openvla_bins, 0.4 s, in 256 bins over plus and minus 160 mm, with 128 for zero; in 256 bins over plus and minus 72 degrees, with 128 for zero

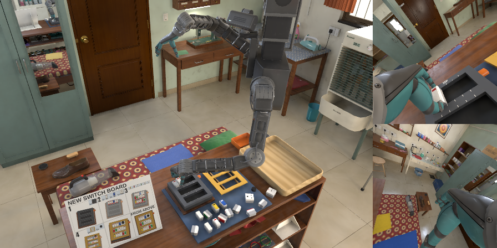R -110 -400 1756, 0 82 58, -99 -9 12, 96, tips 15 -12 123, 21 106 124, 4 106 125, -13 107 122. L -44 326 1766, -1 82 57, 52 50 -70, 25, tips 15 -19 124, 16 -73 125, 6 -45 63, -10 -43 55. Base. Camera 1380, 0 -82 -58

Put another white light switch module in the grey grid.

128 128 128 128 128 128 255 128 128 128 128 128 128 128 128 128 128 128 128 129 137 135 128 127 126 26 130 115 121 131 142 120 128 128 128 128 128 128 128 128 128
